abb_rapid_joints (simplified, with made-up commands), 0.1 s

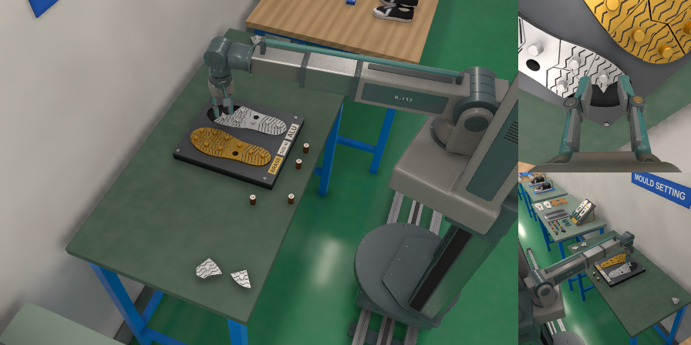R joints -20 91 122 122 0 -91 -121, 712 244 935, 1 0 -100, 62 78 0, 33. Torso joints 659. Base. Camera -13 1063 2009, 36 -50 -79, -82 -58 -1
MoveAbsJ [-20.3,91.1,122.2,122.1,-0.2,-90.9,-121.1], v10, fine, tool0;
g_MoveTo 33.1;
Set_torso [658.7];
Set_base [0.0,0.0,0.0];

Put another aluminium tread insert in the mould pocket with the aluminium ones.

MoveAbsJ [-24.6,93.6,118.2,118.1,-0.2,-93.3,-116.2], v300, fine, tool0;
g_MoveTo 34.5;
Set_base [0.0,-0.1,0.0];
